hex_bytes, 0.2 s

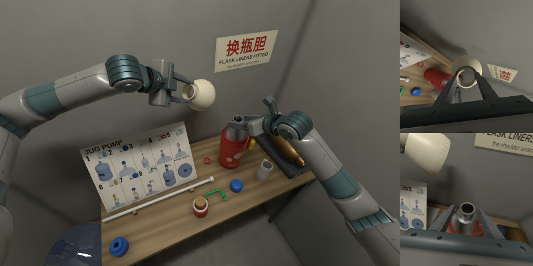R 165 470 536, -39 56 73, 88 0 47, 72. L -41 332 541, 52 58 63, 11 -78 61, 56. Base. Camera 765, 0 71 70, 100 0 0

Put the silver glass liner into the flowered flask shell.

7DD6DC62E8A27DA787649800800800800800800A2E800800800
